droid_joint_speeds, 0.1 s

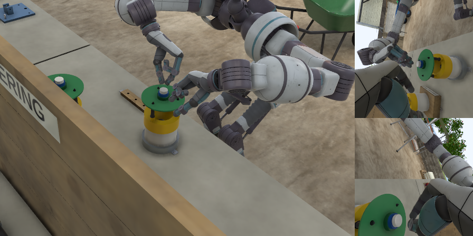R joints 136 7 -74 77 119 -66 -73, 708 310 300, 34 39 -86, -70 71 5, 0, tips 22 46 152, 25 65 153, 9 55 83. L joints -9 110 60 80 148 -76 -115, 765 475 328, 64 -21 -74, 32 95 0, 31, tips 21 -22 153, 21 -94 154, 9 -54 93. Torso joints 273. Camera 1360 1361 1159, -43 -63 -64, -86 51 8

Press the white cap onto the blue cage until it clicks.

[0.06, -0.23, -0.18, -0.50, 0.36, -0.41, 0.01, 1.00, 0.000, 0.000, 0.000, 0.000, 0.000, 0.000, 0.000, 0.000, 0.000, 0.03, -0.01, -0.01, 0.04, -0.01, 0.01, 0.03, 0.74, 0.000, 0.000, 0.000, 0.000, 0.000, 0.000, 0.000, 0.000, 0.000, 0.001]
